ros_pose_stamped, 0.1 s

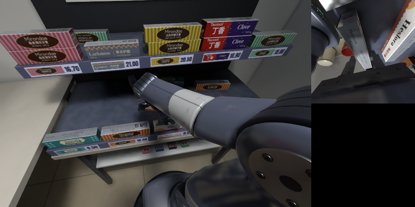R 328 1 54, 0 -49 -87, 100 2 -1, 49. Base. Head -10 46. Camera 20 140 493, 69 -12 -72, -17 -99 0
pose: {position: {x: 0.3282, y: 0.0015, z: 0.0541}, orientation: {x: 0.675, y: 0.692, z: -0.183, w: 0.177}}
gripper: {position: 0.0492}
base: {forward: 0.0000, left: 0.0000, turn_left: 0.000}
head: {pan: -0.170, tilt: 0.799}

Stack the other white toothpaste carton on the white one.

pose: {position: {x: 0.3306, y: 0.0041, z: 0.0882}, orientation: {x: 0.626, y: 0.744, z: -0.176, w: 0.151}}
